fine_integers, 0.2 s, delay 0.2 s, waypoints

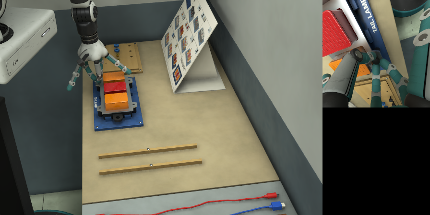R 224 335 62, 7 2 -100, -57 82 -2, 13, tips 0 -14 146, 109 -35 133, 8 12 147, -9 12 146, -108 -35 133. Base. Camera 802 -985 901, -21 80 -57, 97 23 -3
22448,33532,6231,-9256,29319,-66,1302,0,-1363,14604,10915,-3528,13272,834,1198,14670,-911,1229,14621,-10844,-3514,13332,0,0,0

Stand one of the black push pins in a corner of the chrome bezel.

22448,33537,6181,-9260,29321,-68,1607,0,-1463,14603,10909,-3521,13284,936,1251,14674,-1037,1370,14640,-11016,-3561,13174,-11,30,1
